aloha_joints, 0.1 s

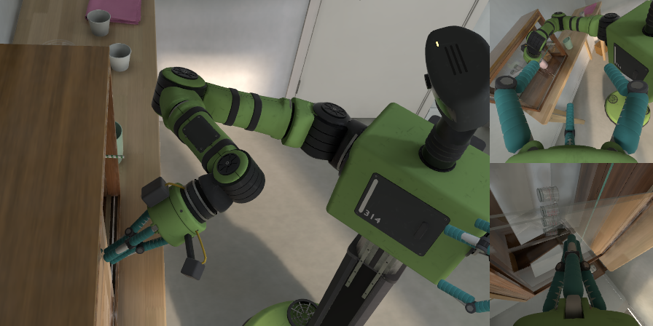R joints 108 56 -83 119 -130 102 -42, 552 -305 1367, 74 -42 -53, -66 -26 -71, 2. L joints 81 36 -12 109 -49 90 -2, 303 90 1525, -16 -92 -35, -99 17 2, 102. Torso joints 891. Camera 813 34 2085, -58 -32 -75, -60 79 13
[1.422, 0.621, -0.217, 1.907, -0.849, 1.568, -0.027, 1.00, 1.887, 0.969, -1.450, 2.075, -2.262, 1.787, -0.731, 0.02, 0.891]

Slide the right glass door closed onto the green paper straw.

[1.430, 0.614, -0.227, 1.911, -0.857, 1.561, -0.020, 1.00, 1.894, 1.079, -1.435, 2.142, -2.247, 1.772, -0.765, 0.00, 0.891]
